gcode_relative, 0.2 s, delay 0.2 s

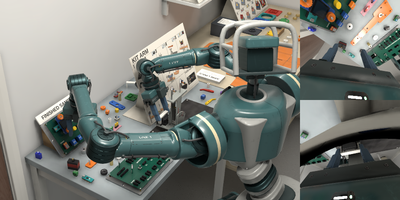R 397 67 877, -37 -12 -92, 31 -95 0, 56. L 425 422 934, 1 0 -100, -70 -71 -1, 71. Base. Camera -752 1075 1935, 65 -53 -54, -63 -77 0

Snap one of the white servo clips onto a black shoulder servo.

T1 G91 G1 X0.0 Y0.0 Z-2.1 A0.0 B0.0 C0.0 S45.0
